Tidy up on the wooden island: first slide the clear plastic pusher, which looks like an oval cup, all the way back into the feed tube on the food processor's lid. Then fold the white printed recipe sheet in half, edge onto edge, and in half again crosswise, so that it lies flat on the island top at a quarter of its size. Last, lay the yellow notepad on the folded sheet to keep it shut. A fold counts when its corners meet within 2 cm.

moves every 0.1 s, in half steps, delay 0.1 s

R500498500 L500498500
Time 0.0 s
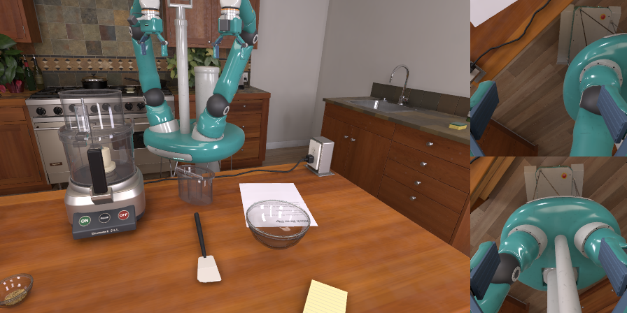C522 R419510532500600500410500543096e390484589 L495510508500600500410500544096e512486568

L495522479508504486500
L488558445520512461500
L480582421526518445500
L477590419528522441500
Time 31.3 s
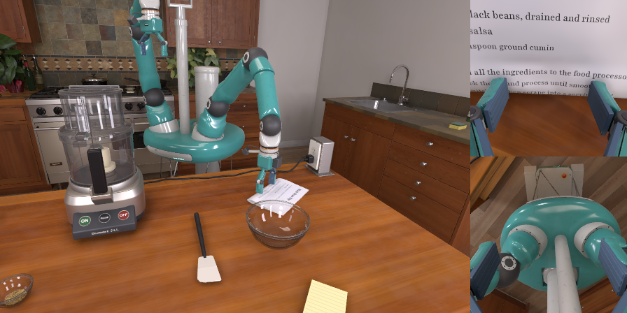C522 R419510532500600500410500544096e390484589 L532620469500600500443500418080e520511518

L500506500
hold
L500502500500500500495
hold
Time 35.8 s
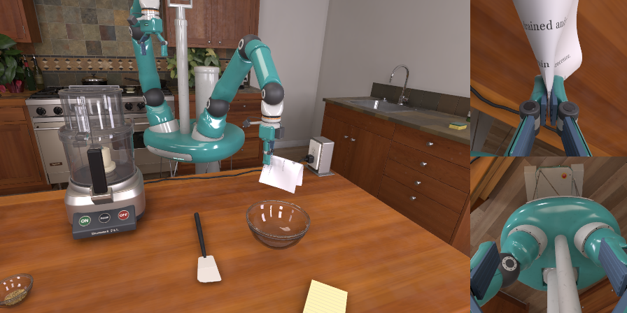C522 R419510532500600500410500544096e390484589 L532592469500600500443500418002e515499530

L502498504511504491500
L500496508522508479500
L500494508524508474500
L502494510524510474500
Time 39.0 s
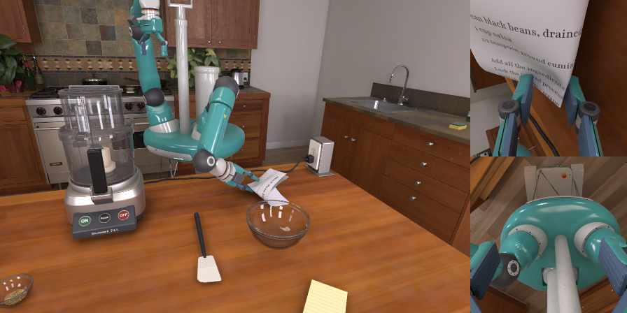C522 R419510532500600500410500544096e390484589 L520615468566560545451580466034e495531494

L516490509484500526500
L512488508484498523500
L493472496489498515500
L471454481497500506500
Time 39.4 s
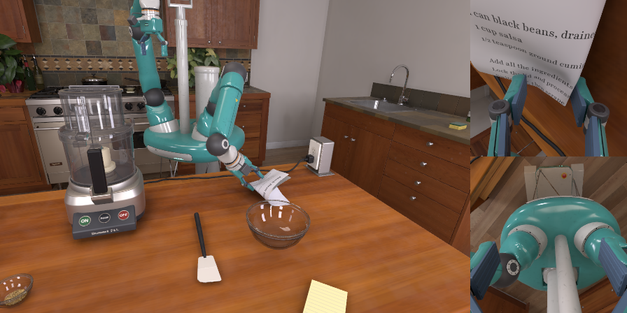C522 R420510532500600500410500544096e390484589 L521611469555574538439567458045e500521500

L462442473
L465438476
L472430483
L481426488
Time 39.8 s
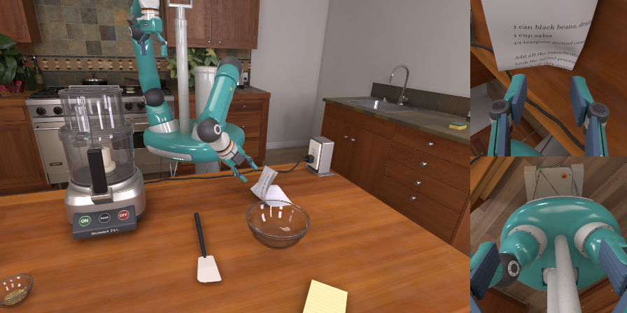C522 R419510532500600500410500544096e390484589 L514598464555574538439567458045e495517502

L488450495
hold
hold
hold
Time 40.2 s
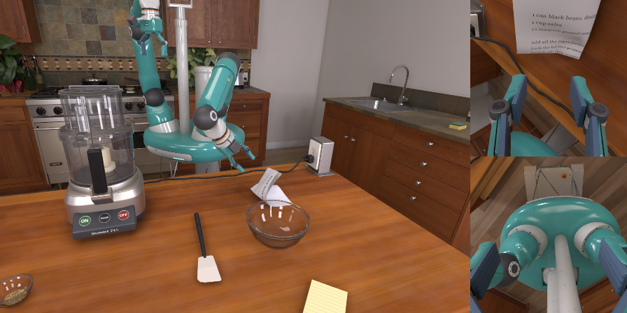C522 R419510532500600500410500544096e390484589 L512592463555574538439567458045e494515503

L501498501
hold
hold
hold
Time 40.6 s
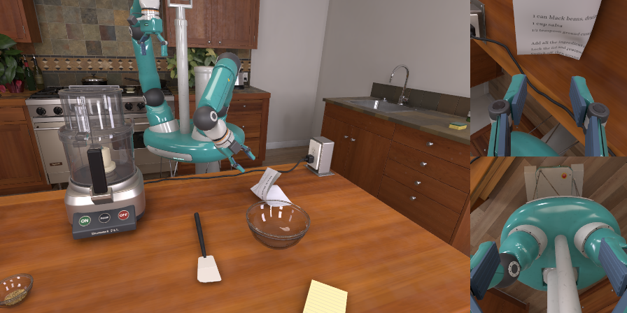C522 R419510532500600500410500544096e390484589 L512592463555574538439567458045e494515503

L501500479504528496500
L498500458508554491500
L495498449511564491500
L494498448512564490500
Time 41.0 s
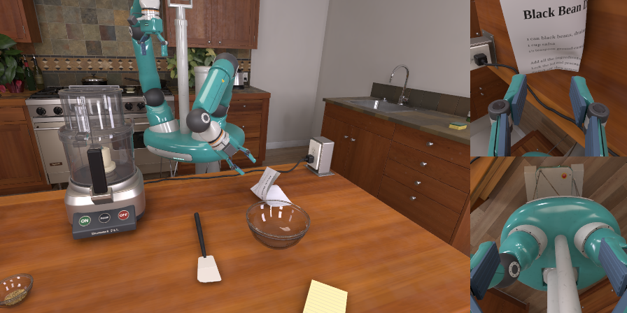C522 R419510532500600500410500544096e390484589 L512592455568570522432572483045e491515502

L491498448514562488500
L488496448515562487503
L483494448516562485500
L480494448518562484500
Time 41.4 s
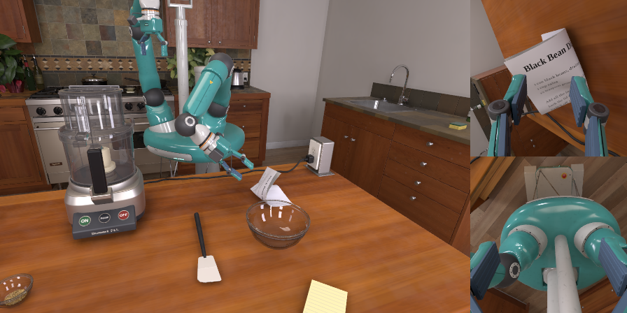C522 R419510532500600500410500544096e390484589 L509592444579561494441578523045e487515502

L478496450519560482500
L476496453521558481500
L471498454521558481500
L469500457522558479500
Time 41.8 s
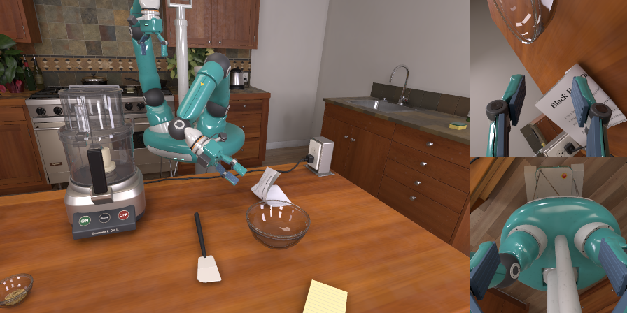C522 R419510532500600500410500544096e390484589 L504592433578553467471578556048e485515501

L466500460522556477500
L463502463522556477500
L463504466522556474500
L464506472523554472503
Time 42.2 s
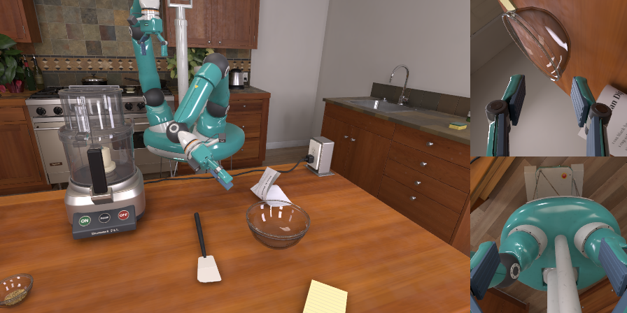C522 R419510532500600500410500544096e390484589 L496593424568547444513567573048e484516501

L464510477523554472503
L462512479522554471500
L463516484520552470500
L463520490521552468500
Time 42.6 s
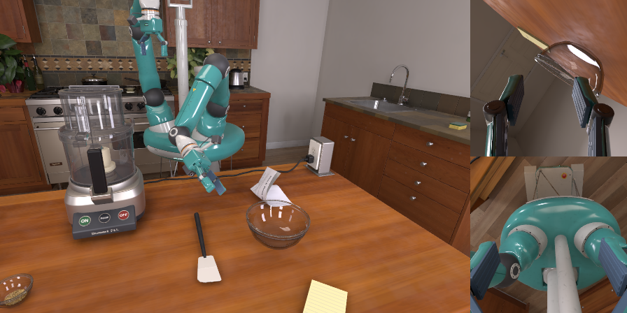C522 R419510532500600500410500544096e390484589 L487596419552544427556547568051e484516501

L463522496523552467500
L466524501521552468500
L469528507521550468500
L472528510520548467500
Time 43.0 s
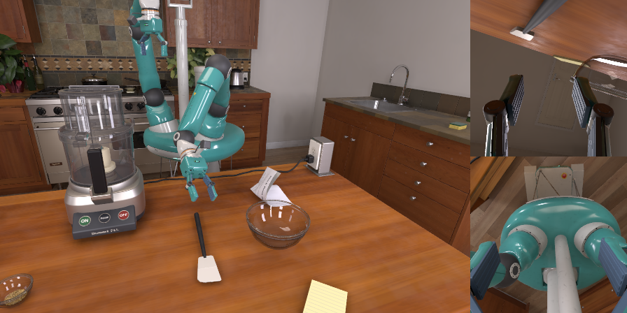C522 R419510532500600500410500544096e390484589 L480601419535546419585522549051e486516501

L478526512516540474500
L486518512512530481500
L493508507507516490500
hold
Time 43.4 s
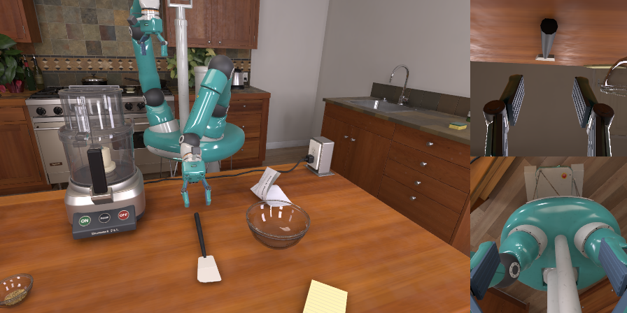C522 R419510532500600500410500544096e390484589 L476607421521550416597500525051e488517500

hold
hold
L499516499499500501490
L498534496499500501485
L500540497
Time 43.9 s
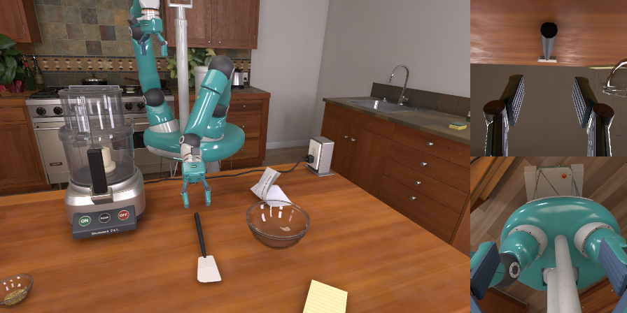C522 R419510532500600500410500544096e390484589 L475610421521550416597500524049e488520498

L500534497
L500526500
L499518501
L499508501
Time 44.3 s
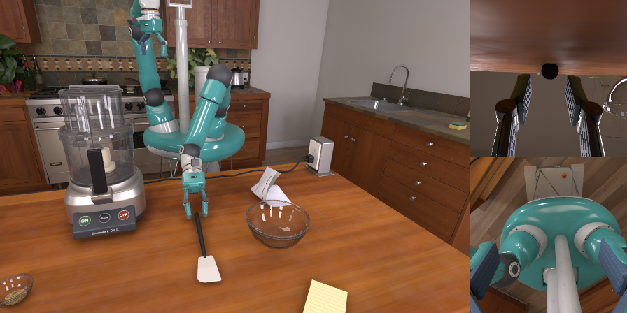C522 R419510532500600500410500544096e390484589 L475617421521550416597501525036e487525495

L500502500
hold
L501498501500500500464
hold
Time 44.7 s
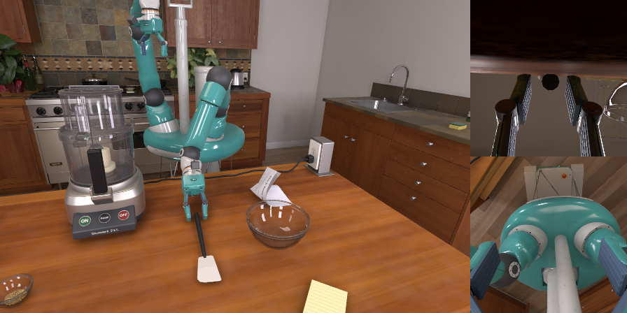C522 R419510532500600500410500544096e390484589 L475618420521550416597501525036e487526495

hold
hold
hold
hold
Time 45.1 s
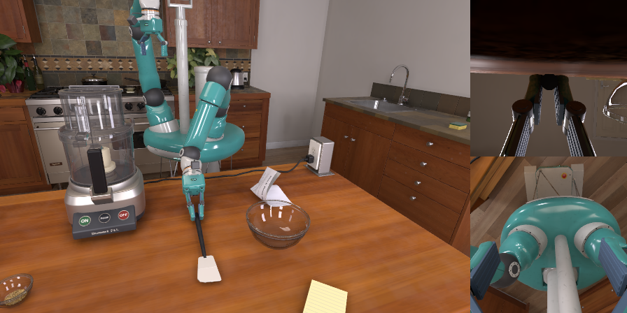C522 R419510532500600500410500544096e390484589 L475618420521550416597501525012e487526495

hold
hold
hold
hold
L501472501
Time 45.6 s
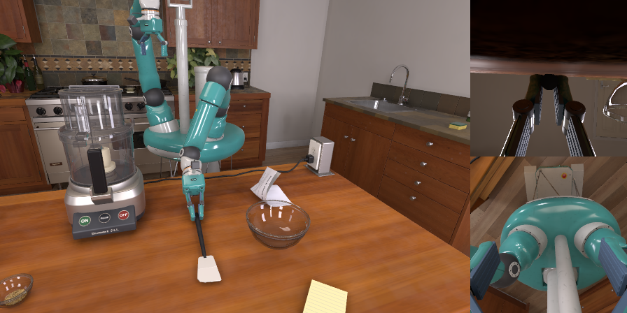C522 R419510532500600500410500544096e390484589 L475618420521550416597501525011e487526495

L501448501
L500438503
L499438501
L500438500
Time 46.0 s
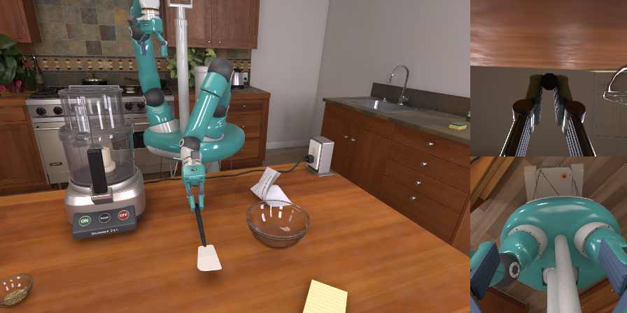C522 R419510532500600500410500544096e390484589 L475607421521550416597501525011e488517500

L503442497497496503500
L513454474492486523500
L524464448487474543500
L532470437485470552500
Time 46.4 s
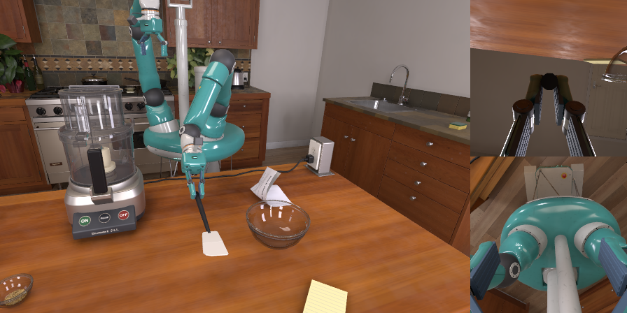C522 R419510532500600500410500544096e390484589 L477597417521550416594513532011e489512504

L533470438481470553500
L536466443481472553500
L536464446482472554500
L539464446482472554500
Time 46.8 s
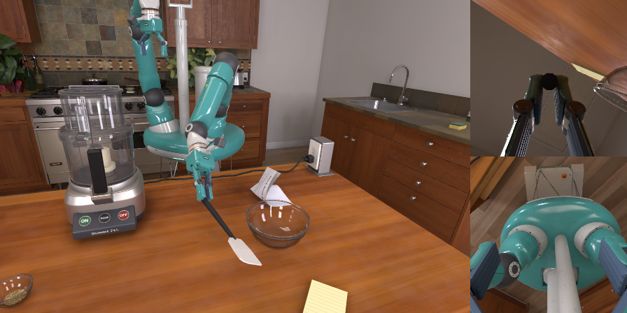C522 R419510532500600500410500544096e390484589 L486590402520548415567557548011e493515502

L539466446482474554500
L542468449482474554500
L544466453482474554500
L545466454484476556500
